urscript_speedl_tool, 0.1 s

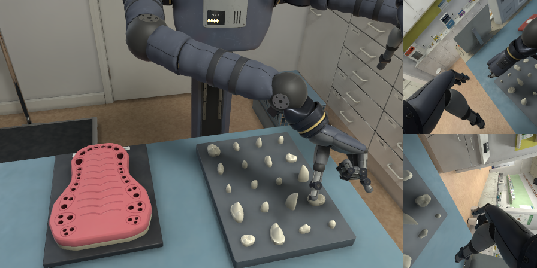R 280 525 483, 10 79 -60, 98 4 21, 72, tips 15 -12 123, 15 105 124, 6 43 74, -10 40 66, -22 39 59. L 382 357 621, 0 100 0, -8 0 100, 96, tips 15 12 123, 21 -106 124, 4 -106 125, -13 -107 122, -28 -104 102. Base. Camera 682, 1 63 78, 100 -2 0

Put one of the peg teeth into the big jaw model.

speedl(in_tool([0.022, 0.031, -0.028, 0.00, 0.24, 0.04]), a=5) # right
rq_move(65) # right
set_thumb([0.000, 0.000, 0.000]) # right
set_index([0.000, 0.000, 0.000]) # right
set_middle([0.000, 0.000, 0.000]) # right
set_ring([0.000, 0.000, 0.000]) # right
set_little([0.000, 0.000, 0.000]) # right
speedl(in_tool([0.000, 0.000, 0.000, 0.00, 0.00, 0.00]), a=5) # left
rq_move(0) # left
set_thumb([0.000, 0.000, 0.000]) # left
set_index([0.000, 0.000, 0.000]) # left
set_middle([0.000, 0.000, 0.000]) # left
set_ring([0.000, 0.000, 0.000]) # left
set_little([0.000, 0.000, 0.000]) # left
set_base([0.000, 0.000, 0.00])
